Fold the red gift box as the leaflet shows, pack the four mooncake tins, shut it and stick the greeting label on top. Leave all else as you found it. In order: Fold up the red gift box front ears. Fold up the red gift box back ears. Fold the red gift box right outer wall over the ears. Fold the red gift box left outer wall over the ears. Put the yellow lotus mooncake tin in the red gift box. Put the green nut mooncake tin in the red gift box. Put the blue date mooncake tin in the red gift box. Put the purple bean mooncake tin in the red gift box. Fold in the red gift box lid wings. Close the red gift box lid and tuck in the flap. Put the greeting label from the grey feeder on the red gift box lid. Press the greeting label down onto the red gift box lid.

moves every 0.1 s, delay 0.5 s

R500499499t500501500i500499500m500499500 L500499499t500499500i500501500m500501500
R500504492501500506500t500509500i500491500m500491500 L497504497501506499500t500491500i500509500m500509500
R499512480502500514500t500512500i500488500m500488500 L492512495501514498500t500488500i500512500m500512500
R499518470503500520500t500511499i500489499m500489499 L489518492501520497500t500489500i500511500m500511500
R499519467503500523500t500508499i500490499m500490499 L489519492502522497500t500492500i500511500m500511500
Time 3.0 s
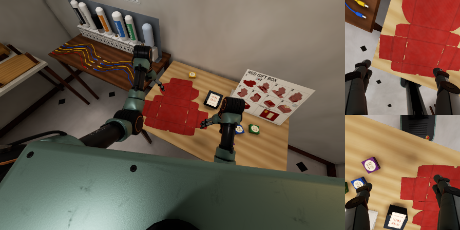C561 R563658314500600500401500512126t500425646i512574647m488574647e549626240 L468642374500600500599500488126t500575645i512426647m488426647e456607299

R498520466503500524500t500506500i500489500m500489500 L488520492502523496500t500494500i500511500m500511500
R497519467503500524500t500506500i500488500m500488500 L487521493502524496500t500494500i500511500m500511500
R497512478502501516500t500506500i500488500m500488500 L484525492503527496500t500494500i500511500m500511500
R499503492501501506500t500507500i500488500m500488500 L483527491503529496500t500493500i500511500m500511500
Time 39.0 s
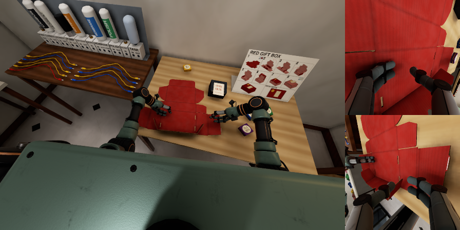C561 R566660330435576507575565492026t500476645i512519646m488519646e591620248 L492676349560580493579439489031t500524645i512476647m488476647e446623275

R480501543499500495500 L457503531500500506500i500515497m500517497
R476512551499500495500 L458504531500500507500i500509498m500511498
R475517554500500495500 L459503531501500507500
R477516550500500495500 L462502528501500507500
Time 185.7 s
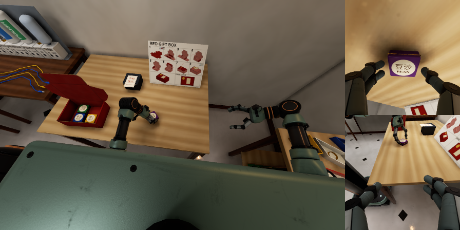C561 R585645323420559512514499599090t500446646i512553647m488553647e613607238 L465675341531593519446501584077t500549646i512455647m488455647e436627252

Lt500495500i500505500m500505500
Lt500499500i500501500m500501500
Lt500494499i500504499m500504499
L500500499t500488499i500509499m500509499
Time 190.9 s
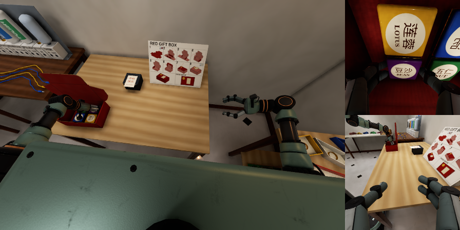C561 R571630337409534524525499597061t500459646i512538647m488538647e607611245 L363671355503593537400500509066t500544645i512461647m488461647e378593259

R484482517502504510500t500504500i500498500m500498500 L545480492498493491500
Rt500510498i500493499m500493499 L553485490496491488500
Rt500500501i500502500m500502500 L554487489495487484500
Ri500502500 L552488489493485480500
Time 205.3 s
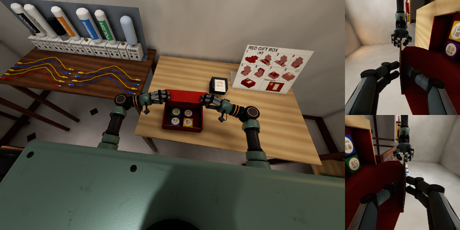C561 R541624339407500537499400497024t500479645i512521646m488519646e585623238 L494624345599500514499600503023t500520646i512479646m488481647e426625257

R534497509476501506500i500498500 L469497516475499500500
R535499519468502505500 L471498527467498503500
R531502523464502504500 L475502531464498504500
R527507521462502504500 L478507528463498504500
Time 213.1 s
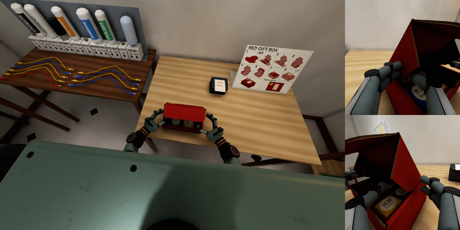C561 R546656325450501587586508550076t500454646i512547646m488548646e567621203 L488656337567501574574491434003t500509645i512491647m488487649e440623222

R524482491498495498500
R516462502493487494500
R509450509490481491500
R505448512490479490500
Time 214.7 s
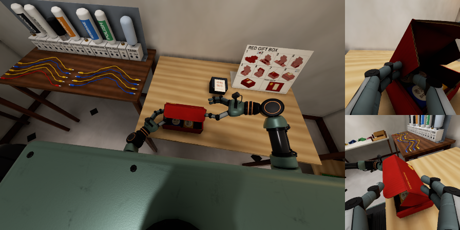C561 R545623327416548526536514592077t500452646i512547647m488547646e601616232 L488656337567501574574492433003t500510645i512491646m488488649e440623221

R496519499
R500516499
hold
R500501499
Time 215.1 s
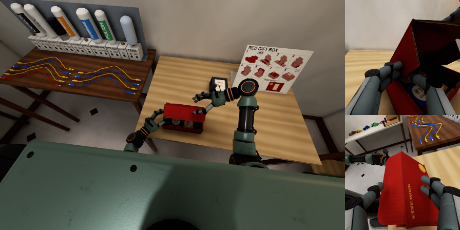C561 R529627332419559497514524596077t500452646i512547647m488547646e568622260 L489656337567500574574491433003t500510646i512492646m488489649e441623221

hold
hold
hold
hold
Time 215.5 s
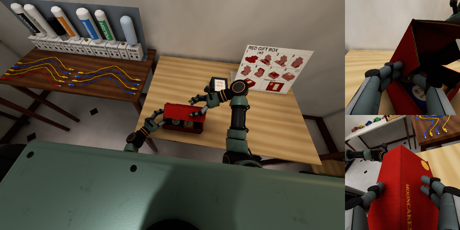C561 R527634332420560496513525596078t500452646i512547647m488547646e565623259 L488656337567501574574492433003t500510646i512492646m488489649e440623221

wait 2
R503501496501501500500t500507500i500493500m500492500
R505502493502501500500t500512500i500488500m500488500
R505503493504501499500i500488500m500488500
R504504495506501499500t500511500i500488500m500488500
R503505496509501498500t500500499i500500499m500499500
R502505497512501498500t500503499i500499499m500495499
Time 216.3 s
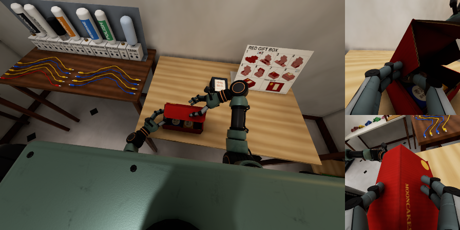C561 R528634332420560496513524596077t500452646i512546647m488546646e566623258 L488656337567501574574492433003t500510646i512492646m488489649e440623221

R501505498513500498500t500506499i500497499m500493499
R501505499513500498500
R501505499512500497500
R501504499512500497500t500505499i500497500m500494499
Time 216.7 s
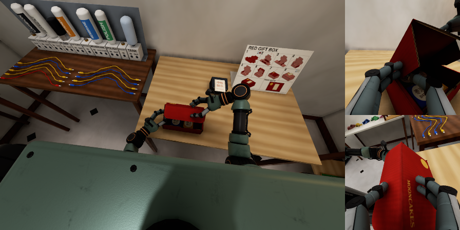C561 R529635330420560501515519597057t500462646i512534647m488538647e567624255 L488656337567501574574492433003t500510646i512492646m488489649e440623221

R500504500512500498500i500497500m500494499
R501504500511500498500t500504500i500497500m500494499
R501504500511500498500
R501504501512500498500m500496500
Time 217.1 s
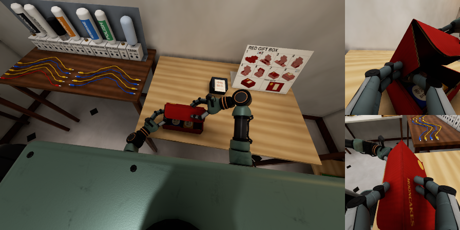C561 R530637330422561514516498599049t500466645i512531646m488534646e567626247 L488656337567501574574492433002t500510646i512492646m488489648e440623221

R501503501512501498500t500504500i500497500m500494500
R500503501511501498500t500505500i500496500m500494500 Lm500512495
R500502501507500498500t500507499i500495500m500494499
Rt500507499i500495500m500493499
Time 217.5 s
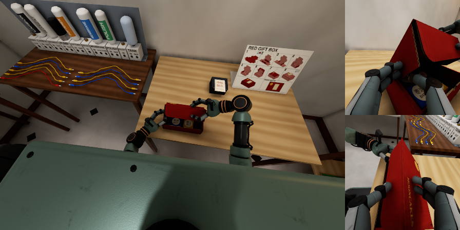C561 R530638331424560524515481597043t500469645i512527646m488531646e567627241 L488656337567500574574492433002t500510646i512492646m488489648e441623222

Rt500508498i500494499m500491498
Rt500509498i500494499m500490498
Rt500510498i500494499
R500501499t500507498i500496499m500492498 Lt500491497i500506498m500509497
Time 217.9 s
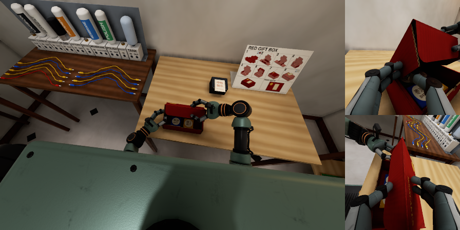C561 R530639331426558533515466593036t500473645i512524646m488527646e566627236 L488656337567500574574492433003t500510646i512492646m488489648e440623222

Rt500504499i500498499m500494499 Lt500497499i500502499m500503499
R500501499500500500500t500501500i500499500m500496500 L499499499t500501500i500499500m500499500
Rt500500501i500501500m500497500 L498499499t500502500i500498500m500498500
R500502499 L498499500t500503500i500497500m500497500
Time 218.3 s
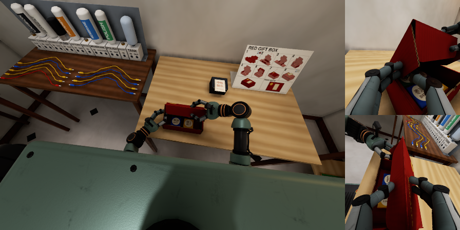C561 R530639332426558534515465592030t500475645i512520646m488525646e566627236 L488656337567500574574492433002t500510646i512492646m488489648e440623222

R500502499500500500500t500501500i500501500m500498499 L498500500t500503499i500495500m500496499
Rt500500499 L497500499t500511499i500488501m500489499
Rt500499500i500501501m500498500 L497500497t500513498i500488500m500490498
R500502499 L497500493t500510499m500493499
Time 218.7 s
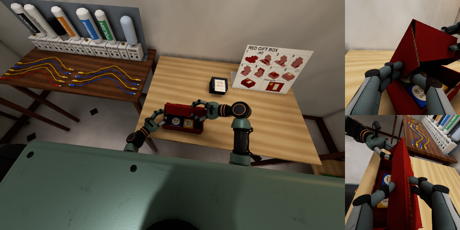C561 R530639332426558534515464592031t500475645i512521646m488526646e566627236 L488656337567500574574491433006t500512646i512491646m488488649e440623222

L497500488t500502500i500496500m500498499
L496501483
L495501482
R499502499501500500500 L492501483t500499500
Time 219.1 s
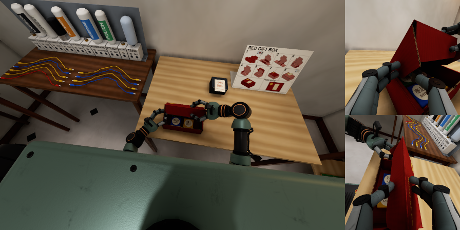C561 R530639332426557534515464592033t500474645i512522646m488526646e566627236 L487656337567500574574492433021t500520646i512483647m488481648e439623222

Ri500501500 L483498487
R500502499501500499500 L474496490
R499505497504500499500 L469496492
R498510493508501498500 L468494495
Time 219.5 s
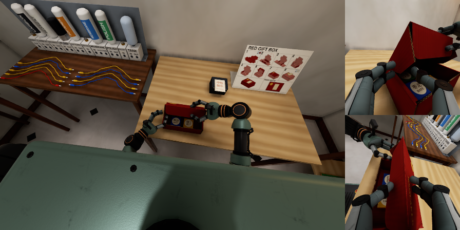C561 R530639331426557534515464592035t500473646i512523647m488527647e566627236 L486656332567501574574491433031t500525645i512478646m488477647e437621217

R498515490513500498500 L470489501
R498518488516500497500 L473483508
R498520488517500497500 L475480512
R498521490518500497500 L475481513
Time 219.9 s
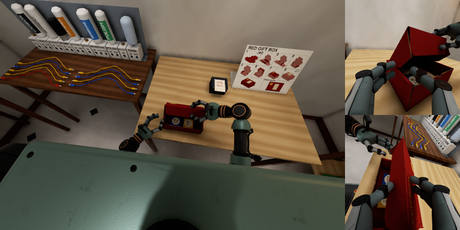C561 R530639331426557535514462591035t500473646i512524647m488527647e566627233 L477656326567501574574491433030t500525645i512477647m488477647e427618213

R499522491518500498500 L475480512
R499521493516501498500 L478482511
R499515496511501498500 L486488508
L496496503
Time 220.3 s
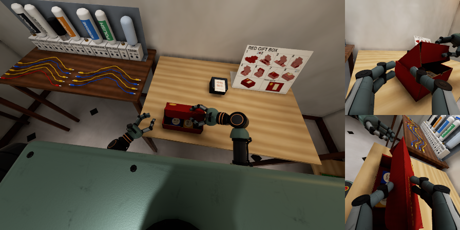C561 R529644328427553544513447584036t500473646i512524647m488527647e564627224 L466651327568500574573491433030t500525645i512477647m488477647e416615215

R501502501
L501500500
R500501501499500500500t500501500m500498500
R500501499495501500500m500499500
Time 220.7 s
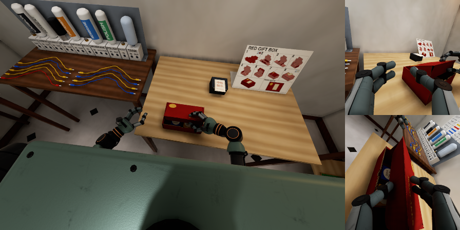C561 R529653323429542557511426567036t500472646i512524647m488527647e562624211 L455643333568501574573491433030t500525645i512477647m488477647e399609220

R500500498490502500500t500499500i500501500m500501500
R500500497488502501500t500498500i500503500m500501500
R500500497487501501500t500497500i500504500m500501500
R500500497487501501500t500496500i500505500m500502500
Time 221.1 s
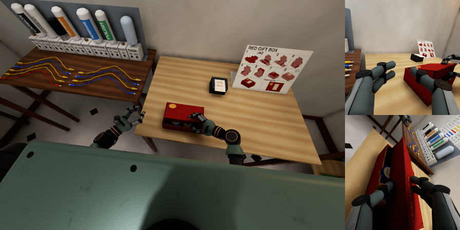C561 R529653323430541558511425565036t500472646i512524647m488528647e562624211 L454642333567500574574491433030t500525645i512477647m488477647e399609220

R500499497488501501500t500489500i500513500m500508499
R500499496488501501500t500482499i500517500m500514498
R499499495488500502500t500486499m500514498
R499498496488500502500t500495500
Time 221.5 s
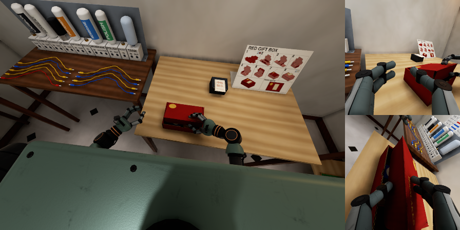C561 R529653322430548554513435575043t500469646i512526647m488533648e561625212 L455642333567500574574491433030t500525645i512477647m488477647e399609220

R500498496488500502500t500501500m500501500
R500501495484500503500m500496501
R500506494480500504500
R500512494479500503500m500494501
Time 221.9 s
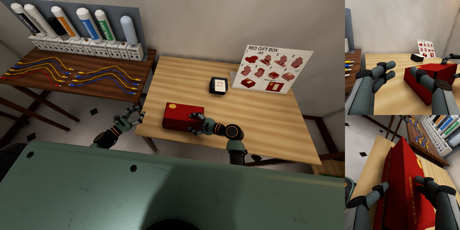C561 R528653320430556545514449585070t500455646i512540647m488544647e561626215 L455642333567500574574491433030t500525645i512477647m488477647e399609219

R500516496483500503500
R500516497489500502500m500492500
R500513498494499501500m500492500
R500509498m500492500
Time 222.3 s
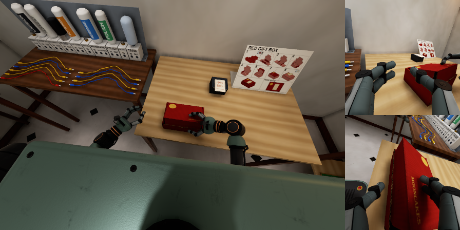C561 R528653318428561533516469594077t500453646i512544647m488550646e562627221 L455642333567500574574491433030t500525645i512477647m488477647e399609220

R500506498
R500500498m500493501
R500490498
R500478499
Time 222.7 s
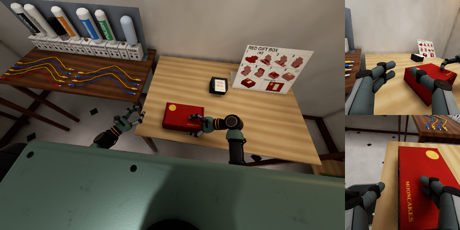C561 R528660316426564520517490598075t500453646i512544647m488547647e562627226 L455642333567500574574491433030t500525645i512477647m488477647e399609219

R500472500m500500499
R500481499m500504500
R500492499
Rm500503500
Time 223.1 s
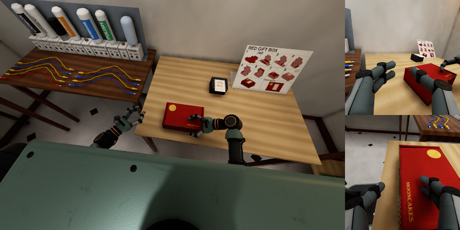C561 R528659316426564519516490598074t500453646i512544647m488544647e562627226 L455642333567500574574491433030t500525645i512477647m488477647e399609220

hold
hold
hold
R514490502502500499500t500508500i500492500m500492500
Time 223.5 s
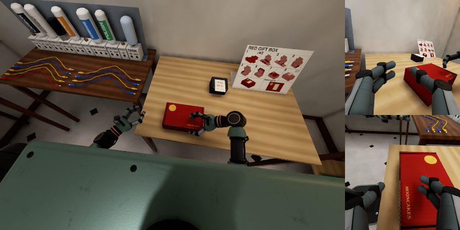C561 R528651316426564518516491598073t500453645i512544647m488543647e563627228 L455642333567500574574491433030t500525645i512477647m488477647e399609219

R528483506505500498500t500512500i500488500m500488500
R538489519512499495500t500512500i500488500m500488500
R540500531517497493500t500512500i500488500m500488500
R541505538520497491500i500493500m500493500
R540505538521497490500t500509498i500493498m500493498
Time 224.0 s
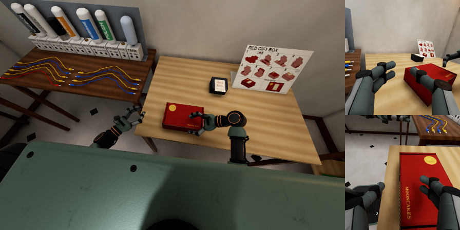C561 R528651316425564518516491598074t500454646i512544647m488545647e566627228 L455642333567500574574491433030t500525645i512477647m488477647e399609219

R541506539521497490500t500503500i500496500m500497500
R541506538521498490500t500507498i500494499m500495499
R540506537521498491500t500518494i500485496m500486496
R540506538521497491500t500502500i500498500m500498500
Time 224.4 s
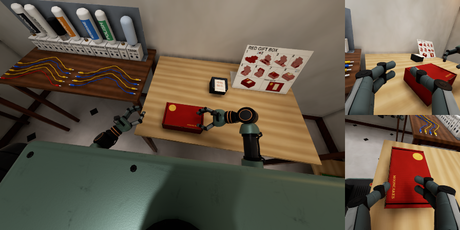C561 R544648326430566529512472595044t500469646i512530647m488530647e582624232 L454642333567500574574491433030t500525645i512477647m488477647e399609219

R540506538521497490500t500494503i500504502
R540506538521498490500i500507502
R540507538521498490500m500503501
R539506537520497491500
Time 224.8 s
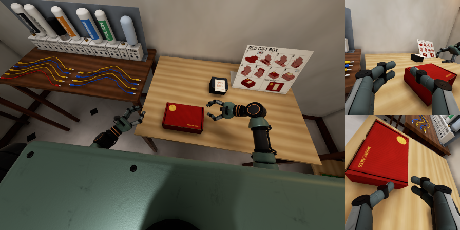C561 R561650343438564546502443582030t500477644i512523646m488524646e592621239 L454642333567500574574491433030t500525645i512477647m488477647e399609219

R539506536520497491500
R537506534519498491500
R524504523513499493500
R509501509506500496500
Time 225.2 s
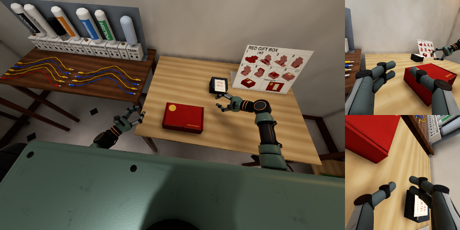C561 R579653360444555562490421561030t500476646i512523647m488523646e596617248 L454642333567500574574491433030t500525645i512477647m488477647e399609219

hold
hold
hold
hold
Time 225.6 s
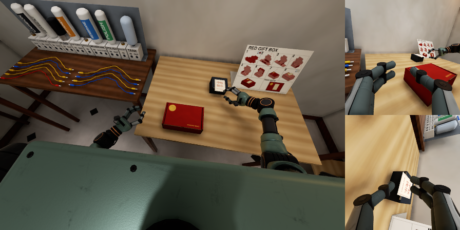C561 R594656374447544572479410539032t500475646i512524646m488524646e597613259 L454642333567500574574491433030t500525645i512477647m488477647e399609219

R500500500
R500500500
hold
hold
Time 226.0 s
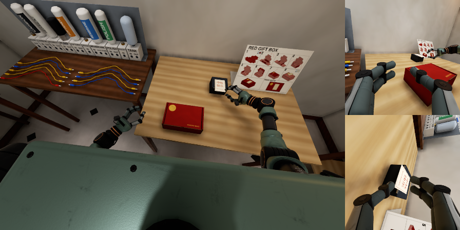C561 R596656377448542574475409534032t500475646i512524646m488524646e597612262 L454642333567500574574491433030t500525645i512477647m488477647e399609219

R499509503t500504499i500498500m500498500
R497518508t500506499i500495500m500496500
R494516512t500506500m500496500
R492510513t500504500i500495500m500496500
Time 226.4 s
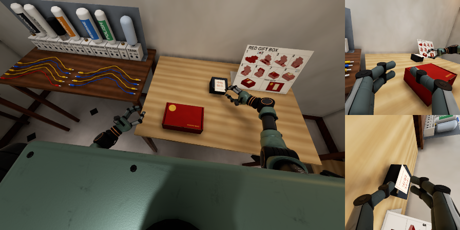C561 R596656377448542574475409534032t500475646i512524646m488524646e597612262 L454642333567500574574491433030t500525645i512477647m488477647e399609219

R491504513t500504500i500495500m500496500
R489501513t500505500i500495500m500496500
R490500513i500495500m500496500
R491500511t500505500i500495500m500496500
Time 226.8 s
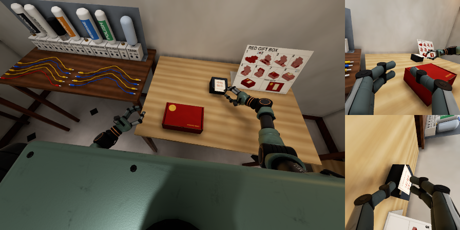C561 R595661380448542574476409534025t500479645i512521646m488521646e594610269 L454642333567500574574491433030t500525645i512477647m488477647e399609219

R495499506t500505500i500495500m500496500
Rt500505500i500495500m500496500
Rt500505500i500495500m500496500
Rt500505500i500495500m500496500
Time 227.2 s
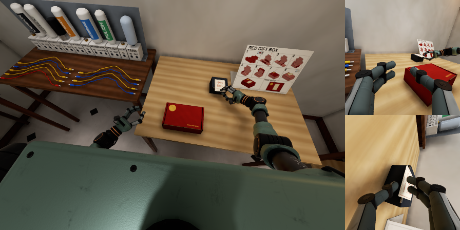C561 R592663385448542574476409534016t500484645i512516646m488517646e592608274 L454642333567500574574491433030t500525645i512477647m488477647e399609219

Ri500499500m500496500
Rt500500499m500496500
Rt500500499i500500499m500495500
Rt500502499i500498499m500500499
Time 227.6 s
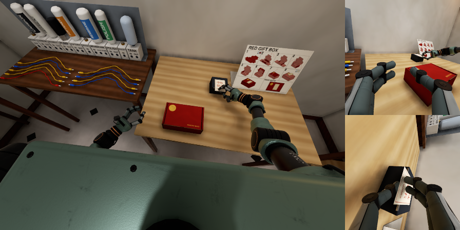C561 R590664388448542574475409534004t500490645i512510647m488512646e590606278 L454642333567500574574491433030t500525645i512477647m488477647e399609219

Rt500508497i500494498m500498498
Rt500513495i500491497m500494497
Rt500514493i500488495m500491496
Rt500513494
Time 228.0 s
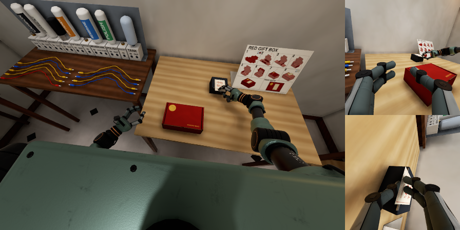C561 R590664388448542574475409534000t500492646i512509647m488509647e590606279 L454642333567500574574491433030t500525645i512477647m488477647e399609219

hold
Rm500492497
hold
Ri500488495
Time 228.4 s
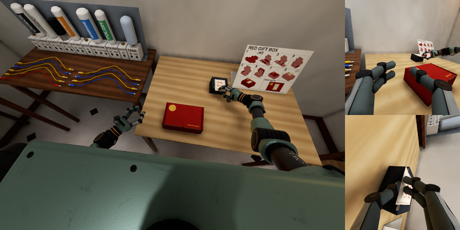C561 R590664388448542574475409534000t500493645i512509647m488508646e590606278 L454642333567500574574491433030t500525645i512477647m488477647e399609219

R500498499
hold
R500498498
hold
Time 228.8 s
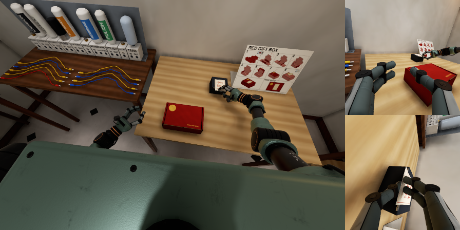C561 R590664388448542574476409534000t500494645i512509647m488507646e590606279 L454642333567500574574491433030t500525645i512477647m488477647e399609219

hold
hold
R500487495 L512497511500508504500t500496500i500505500m500505500
R499475490 L524496522499516508500
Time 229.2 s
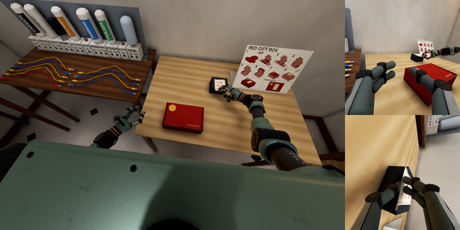C561 R590663388448542574475409534000t500494645i512508646m488507646e590606278 L454642333567500574574491433030t500525645i512477647m488477647e399609219

R498469488 L529495529498520510500t500496500i500505500m500505500
R495466487500499501500 L532496532497522512500t500496500i500505500m500505500
R491465485 L535496535496523513500t500496500i500505500m500505500
R481469484500497502500 L538495538496525514500t500496500i500505500m500505500
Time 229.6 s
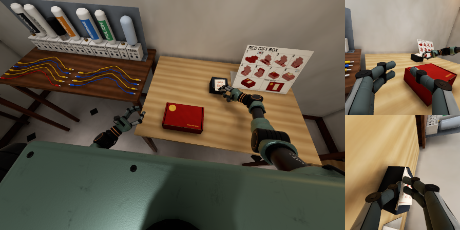C561 R590663388448542574476409534000t500494645i512508646m488507646e591608276 L455642333568501573573492432030t500524645i512478647m488477646e399610221

R468476483500495504500 L539495539496526515500t500496500i500505500m500505500
R458484483499494506500t500510495m500491496 L538495538497525514500t500496500i500505500m500505500
R452488483499494507500 L538494537497524514500t500496500i500505500m500505500
R448489483499493507500 L530494527498519511500t500496500i500505500m500505500
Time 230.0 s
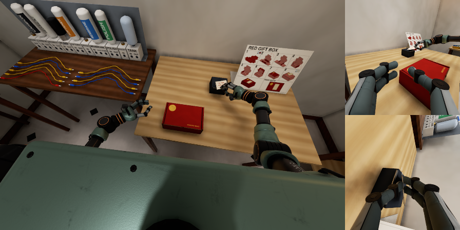C561 R588650383448543574476410535000t500495645i512507646m488508646e594613264 L469641346586514549550499413018t500519645i512484647m488484647e407620243

R445490482499493507500 L514495511499510505500t500496500i500505500m500505500
R441489480498492507500 Lt500496500i500504500m500504500
R441488480498492507500 Lt500496501m500503500
R441488481499492507500 Lt500496501
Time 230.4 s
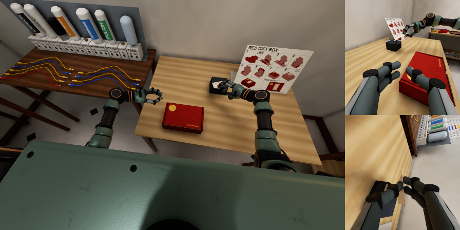C561 R573641375441540570479409535000t500495645i512507646m488508646e589618256 L486640361593533514515501401007t500514645i512490647m488489647e428620278

R443490482498493507500 Lt500499499i500502499m500502499
R444490483498493507500 Lt500496497i500504498m500504498
R444491482498492507500 Lt500493496i500506497m500506497
R456492485499494506500 Lt500490496i500508497m500508497
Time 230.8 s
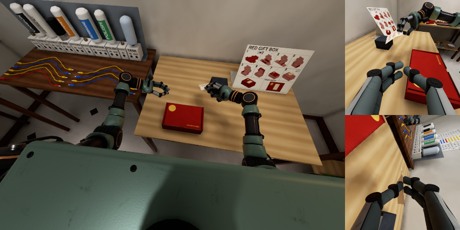C561 R549637368430535562485408535000t500495645i512507646m488508646e577623253 L491639366592540501502500400000t500509645i512495647m488495647e433617285

R480495492 Lt500496499i500503499m500503499
Lt500499500i500501500m500501500
R502499499500499500500
hold
